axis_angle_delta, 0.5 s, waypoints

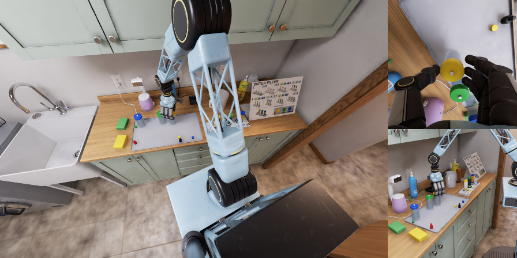R 678 54 1016, 0 0 -100, -74 68 0, 54, tips 0 -40 176, 30 37 178, 0 37 178, -30 36 178. Camera 6 173 1733, 53 -24 -81, -41 -91 0

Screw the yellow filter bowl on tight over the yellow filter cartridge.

position: 0.0 0.0 0.1; gripper: 3.5; thumb: 0.0 2.0 -0.5; index: 0.0 -0.9 -0.2; middle: 0.0 -1.0 -0.2; ring: 0.0 -0.9 -0.2
